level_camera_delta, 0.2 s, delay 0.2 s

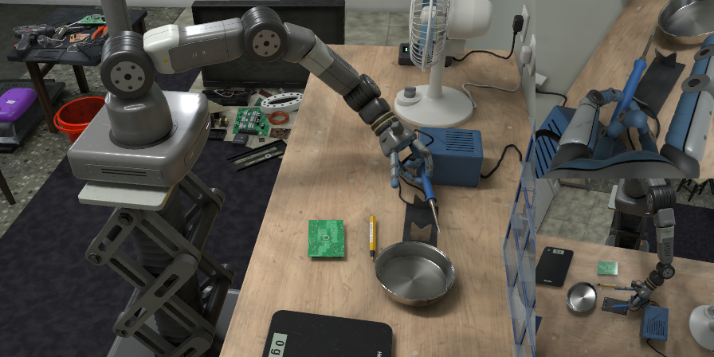R 283 816 1005, 53 55 -65, -54 81 25, 11, tips 0 -11 122, 100 0 104, 0 13 125, 17 0 79. Camera 902, -4 62 78, 100 7 0

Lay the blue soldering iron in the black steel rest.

R490504503509515486489t500507496i500500500m500486493r500500501
